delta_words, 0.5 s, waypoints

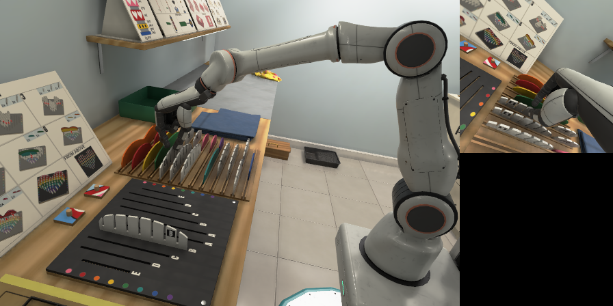R -133 396 786, -4 100 1, -96 -4 27, 0, tips 21 51 177, 23 81 178, 9 62 105, -14 57 93, -30 55 84. Base. Camera 1302, 5 46 89, 99 -12 0

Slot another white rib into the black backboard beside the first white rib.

R left 3 down 14 tipright 2t500504500i500497500m500500500r500500500l500500500 B500500500
